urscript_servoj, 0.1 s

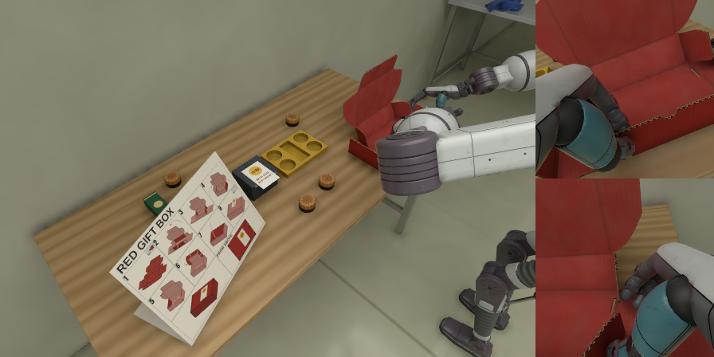R joints 49 60 -59 117 23 -33 94, 619 -149 821, 10 64 -76, 99 -16 -1, 58, tips 20 19 153, 30 97 154, 6 97 154. L joints 97 51 -113 128 18 -57 107, 554 77 838, 0 -26 -96, -100 4 -1, 0, tips 22 -51 151, 28 -67 153, 6 -68 152. Torso joints 496. Base. Camera 188 1099 1697, 52 -46 -72, -69 -72 -4
servoj([0.8465, 1.0421, -1.0354, 2.0373, 0.4048, -0.5837, 1.6359]) # right
rq_move(131) # right
set_thumb([0.020, 0.019, 0.153]) # right
set_index([0.030, 0.097, 0.154]) # right
set_middle([0.006, 0.097, 0.154]) # right
servoj([1.6929, 0.8927, -1.9748, 2.2332, 0.3108, -1.0001, 1.8667]) # left
rq_move(255) # left
set_thumb([0.022, -0.051, 0.151]) # left
set_index([0.028, -0.067, 0.153]) # left
set_middle([0.006, -0.068, 0.152]) # left
set_torso([0.496])
set_base([0.000, 0.000, 0.0000])

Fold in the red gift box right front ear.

servoj([0.9165, 0.9980, -1.1008, 2.0093, 0.4585, -0.5735, 1.5664]) # right
rq_move(140) # right
set_thumb([0.022, 0.022, 0.153]) # right
set_index([0.030, 0.095, 0.154]) # right
set_middle([0.006, 0.096, 0.154]) # right
servoj([1.6767, 0.8835, -1.9811, 2.2113, 0.3021, -0.9915, 1.8708]) # left
set_thumb([0.026, -0.078, 0.139]) # left
set_index([0.029, -0.050, 0.145]) # left
set_middle([0.007, -0.062, 0.149]) # left
